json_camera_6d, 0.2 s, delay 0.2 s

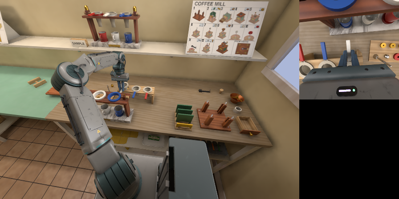R -203 -73 813, -3 86 52, -99 -9 10, 12. Base. Head -83 46. Camera 1533, 0 -70 -72
{"arm": {"position": [-0.203, -0.073, 0.813], "rotation": [-0.131, 0.510, -0.850, -0.991, -0.090, 0.099], "gripper": 0.012}, "base": [0.000, 0.000, 0.000], "head": [-1.449, 0.800]}

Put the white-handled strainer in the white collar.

{"arm": {"position": [-0.204, -0.129, 0.753], "rotation": [-0.050, 0.515, -0.856, -0.998, -0.058, 0.023], "gripper": 0.010}, "base": [0.000, 0.000, 0.000], "head": [-1.448, 0.800]}
